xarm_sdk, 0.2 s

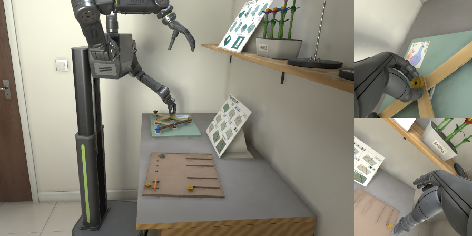R 453 -306 582, 0 0 -100, 100 0 0, 81, tips 13 -10 103, 18 89 104, 3 90 105, -11 90 102, -24 88 86. L 342 435 62, 1 0 -100, -43 -90 0, 23, tips 13 -21 105, 20 -56 106, 5 -57 105, -8 -34 55, -18 -33 50. Base. Camera 552 -1537 657, -8 95 -30, 99 10 3
right.set_servo_cartesian([453.4, -305.6, 581.5, -179.9, 0.0, 90.0])
right.set_gripper_position(850)
right.move_thumb(12.6, -10.4, 103.3)
right.move_index(17.7, 89.0, 104.3)
right.move_middle(3.3, 89.6, 105.3)
right.move_ring(-10.5, 89.9, 102.2)
right.move_little(-23.7, 87.8, 85.8)
left.set_servo_cartesian([342.1, 434.9, 62.3, -179.8, -0.4, -25.6])
left.set_gripper_position(240)
left.move_thumb(12.8, -21.2, 104.7)
left.move_index(20.0, -56.1, 105.8)
left.move_middle(5.5, -57.0, 105.2)
left.move_ring(-8.4, -34.0, 55.1)
left.move_little(-17.6, -32.6, 50.2)
base.move(0.0, 0.0, 0.0)

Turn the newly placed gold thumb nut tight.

right.set_servo_cartesian([453.4, -305.5, 581.5, -179.8, 0.0, 90.0])
left.set_servo_cartesian([342.7, 435.2, 61.8, -179.8, -0.4, -26.1])
left.set_gripper_position(47)
left.move_thumb(12.8, -23.7, 104.2)
left.move_index(20.0, -49.0, 105.8)
left.move_middle(5.5, -52.0, 105.2)
left.move_ring(-8.4, -34.0, 54.5)
left.move_little(-18.2, -32.7, 49.5)
base.move(0.0, 0.1, 0.0)
